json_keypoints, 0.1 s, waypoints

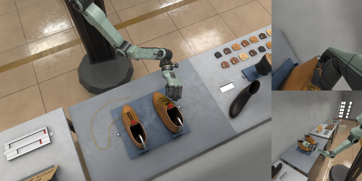R 736 373 156, 66 -34 -67, 75 29 59, 0, tips 22 42 129, 24 71 131, 8 52 90, -14 48 80. Camera 1082 100 1236, -38 8 -92, 23 97 -2
{"arm": {"points": [657.3, 413.8, 236.6, 728.4, 370.1, 149.7, 743.8, 376.0, 161.8], "thumb": [22.0, 42.1, 128.6], "index": [24.1, 71.0, 130.8], "middle": [7.7, 52.2, 89.5], "ring": [-13.7, 48.3, 79.9]}}

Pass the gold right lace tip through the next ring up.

{"arm": {"points": [661.0, 414.1, 232.5, 731.6, 368.5, 146.2, 747.3, 374.3, 158.5], "thumb": [22.2, 41.8, 128.9], "index": [24.0, 70.8, 130.7], "middle": [7.7, 52.3, 89.7], "ring": [-13.7, 48.5, 79.4]}}
